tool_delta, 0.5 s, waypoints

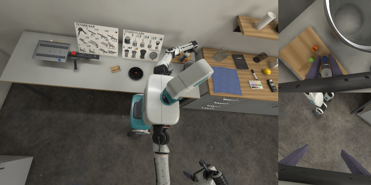R 507 964 -199, 0 100 0, 93 0 38, 128. L 669 1185 888, 0 100 0, -54 0 -84, 31. Base. Camera 1218, 12 93 35, 99 -12 0

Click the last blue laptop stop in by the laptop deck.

L500500500500500500469 B500500500
